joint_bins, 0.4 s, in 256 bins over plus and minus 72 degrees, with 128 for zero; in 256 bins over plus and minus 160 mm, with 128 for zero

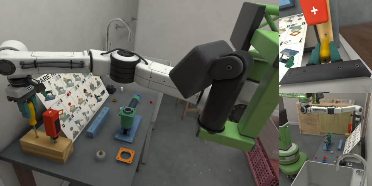R joints 11 93 -91 48 93 -93 34, 1019 78 203, -3 -1 -100, -6 100 -1, 27. Torso joints 399. Base. Camera 523 485 657, 18 -83 -52, -95 -28 11

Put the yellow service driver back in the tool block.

128 122 127 129 124 132 128 43 128 128 128 128
